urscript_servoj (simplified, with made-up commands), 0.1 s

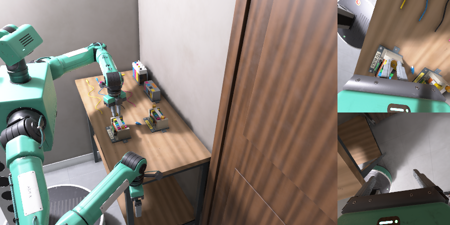R joints 26 72 -28 123 -104 98 -140, 440 -405 32, 0 0 -100, 0 -100 0, 110. L joints 87 43 -89 129 88 -91 -158, 429 141 86, 0 0 -100, 89 46 0, 18. Torso joints 547. Base. Camera 353 -1123 961, 23 79 -57, 97 -26 3
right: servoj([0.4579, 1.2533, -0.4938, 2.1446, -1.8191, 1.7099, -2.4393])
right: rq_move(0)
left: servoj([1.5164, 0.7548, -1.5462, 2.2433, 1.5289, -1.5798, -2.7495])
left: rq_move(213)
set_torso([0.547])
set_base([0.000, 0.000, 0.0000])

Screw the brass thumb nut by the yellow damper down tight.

left: servoj([1.5150, 0.7547, -1.5437, 2.2427, 1.5288, -1.5819, -2.6656])
left: rq_move(255)
set_base([0.000, 0.000, -0.0003])
